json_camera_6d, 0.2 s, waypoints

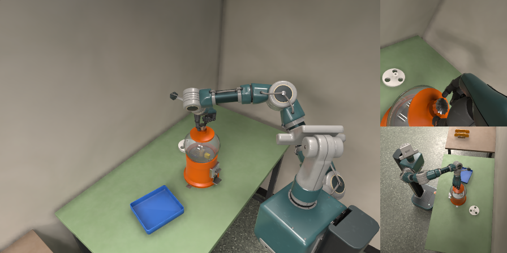R 55 -7 1208, 1 78 62, 55 -52 65, 26, tips 15 18 124, 15 75 125, 6 43 74, -10 40 66, -21 39 60. Base. Camera 1910, -1 -79 -61
{"arm": {"position": [0.055, -0.007, 1.208], "rotation": [-0.834, -0.333, 0.441, 0.552, -0.523, 0.650], "gripper": 0.026, "thumb": [0.015, 0.018, 0.124], "index": [0.015, 0.075, 0.125], "middle": [0.006, 0.043, 0.074], "ring": [-0.010, 0.040, 0.066], "little": [-0.021, 0.039, 0.060]}, "base": [0.000, 0.000, 0.000]}

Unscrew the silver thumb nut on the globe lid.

{"arm": {"position": [0.054, -0.007, 1.207], "rotation": [-0.602, -0.478, 0.640, 0.798, -0.385, 0.463], "gripper": 0.012, "thumb": [0.015, 0.029, 0.124], "index": [0.015, 0.064, 0.125], "middle": [0.006, 0.043, 0.073], "ring": [-0.010, 0.040, 0.066], "little": [-0.021, 0.039, 0.060]}, "base": [0.000, 0.000, 0.000]}
